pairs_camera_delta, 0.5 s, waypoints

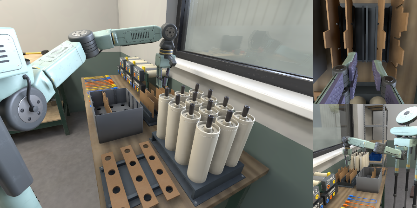R 32 -111 777, -9 86 50, 89 -15 42, 24. Base. Camera 403, 5 -90 -44

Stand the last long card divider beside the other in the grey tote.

position x=+63 y=+3 z=+38 rotation rx=-3.7 ry=+0.9 rz=-2.2 | base forward=+0 left=+0 turn_left=+0.0
